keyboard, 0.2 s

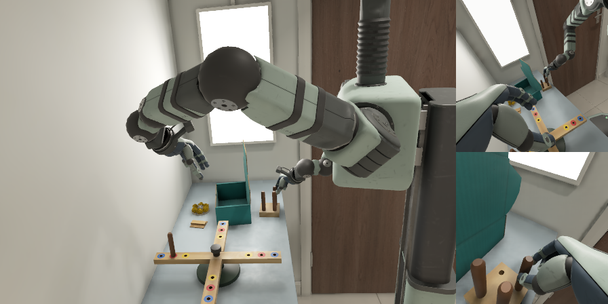R 144 639 1235, -54 84 2, 4 0 100, 4, tips 13 27 104, 13 50 106, 6 37 61, -8 33 54. L -94 322 775, 48 88 -4, -7 0 -100, 53, tips 12 -7 105, 20 -72 106, 6 -72 105, -9 -34 55. Base. Camera 720, -3 34 94, 100 8 0

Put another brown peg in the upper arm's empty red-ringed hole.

R> d2 r18 s1 x4 thumb 0 1 0 index 0 -1 -1 middle 0 0 -2 L> x1
